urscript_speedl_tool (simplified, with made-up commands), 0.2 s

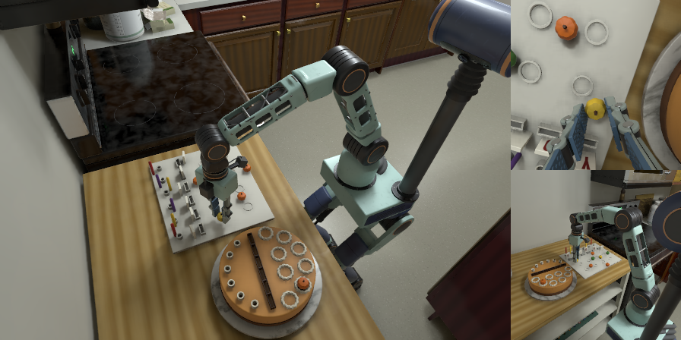R -93 819 560, 0 100 -1, 80 -1 -59, 27. Base. Camera 1759, 1 75 66, 100 -1 0

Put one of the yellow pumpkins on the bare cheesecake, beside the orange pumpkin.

speedl(in_tool([-0.006, 0.083, -0.178, 0.00, -0.01, -0.16]), a=5)
rq_move(213)
set_base([0.000, 0.000, 0.00])
